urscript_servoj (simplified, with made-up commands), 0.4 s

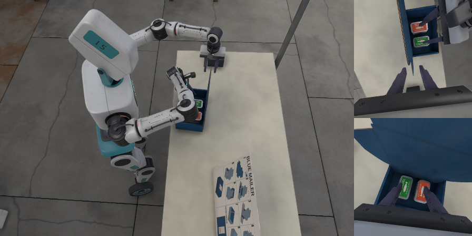R joints 100 2 -108 98 76 -83 114, 466 8 931, 39 -16 -91, -29 -95 5, 73. L joints 101 10 -89 49 96 -100 -74, 590 100 1062, -1 1 -100, -91 41 1, 45. Torso joints 385. Base. Camera 194 -774 2208, 10 47 -87, 96 -26 -3
right: servoj([1.7496, 0.0409, -1.8882, 1.7048, 1.3180, -1.4498, 1.9890])
right: rq_move(109)
left: servoj([1.7649, 0.1676, -1.5516, 0.8566, 1.6841, -1.7457, -1.2883])
left: rq_move(165)
set_torso([0.385])
set_base([0.000, 0.000, 0.0000])

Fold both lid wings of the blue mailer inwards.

right: servoj([1.8746, 0.2692, -1.8235, 1.9013, 1.4851, -1.4700, 1.6249])
right: rq_move(129)
set_base([0.000, 0.000, 0.0002])
